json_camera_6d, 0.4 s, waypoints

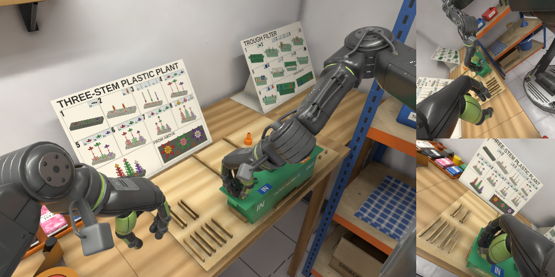R 66 122 675, 0 81 59, -68 -44 59, 19, tips 15 27 124, 22 61 125, 4 61 126, -13 56 122, -28 58 109. L -102 162 474, 1 80 59, -73 41 -54, 20, tips 15 -30 124, 24 -64 126, 6 -65 126, -10 -40 66, -21 -39 60. Base. Camera 614, 0 -80 -60
{"right": {"position": [0.066, 0.122, 0.675], "rotation": [-0.735, 0.401, -0.548, -0.678, -0.436, 0.591], "gripper": 0.019, "thumb": [0.015, 0.027, 0.124], "index": [0.022, 0.061, 0.125], "middle": [0.004, 0.061, 0.126], "ring": [-0.013, 0.056, 0.122], "little": [-0.028, 0.058, 0.109]}, "left": {"position": [-0.102, 0.162, 0.474], "rotation": [0.678, 0.433, -0.594, -0.735, 0.406, -0.544], "gripper": 0.020, "thumb": [0.015, -0.030, 0.124], "index": [0.024, -0.064, 0.126], "middle": [0.006, -0.065, 0.126], "ring": [-0.010, -0.040, 0.066], "little": [-0.021, -0.039, 0.060]}, "base": [0.000, 0.000, 0.000]}

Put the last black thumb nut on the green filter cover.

{"right": {"position": [0.067, 0.122, 0.675], "rotation": [-0.991, -0.074, 0.109, 0.131, -0.592, 0.795], "gripper": 0.005, "thumb": [0.018, 0.044, 0.120], "index": [0.021, 0.052, 0.122], "middle": [0.004, 0.054, 0.123], "ring": [-0.013, 0.055, 0.122], "little": [-0.028, 0.057, 0.109]}, "left": {"position": [-0.102, 0.162, 0.474], "rotation": [0.678, 0.431, -0.595, -0.735, 0.406, -0.544], "gripper": 0.020, "thumb": [0.015, -0.029, 0.124], "index": [0.024, -0.063, 0.126], "middle": [0.006, -0.065, 0.126], "ring": [-0.010, -0.040, 0.066], "little": [-0.021, -0.039, 0.060]}, "base": [0.000, 0.000, 0.000]}
